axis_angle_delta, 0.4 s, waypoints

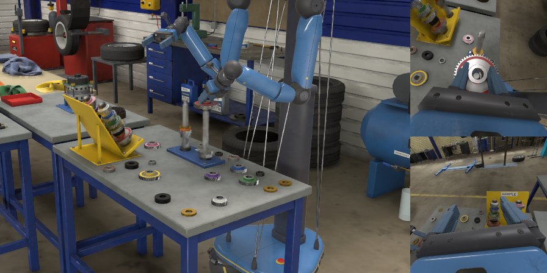R 460 -357 493, 91 28 -31, 30 -95 0, 94. L 383 -64 289, 0 -74 -67, -100 0 0, 43. Base. Camera 1770 1694 815, -59 -75 -30, -79 62 1

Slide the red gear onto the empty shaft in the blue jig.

right position: -0.1 0.0 0.0
left position: -0.1 0.0 -15.0; rotation: -0.91 -0.41 -0.03 0.2; gripper: 3.3
base: 0.0 0.0 0.0
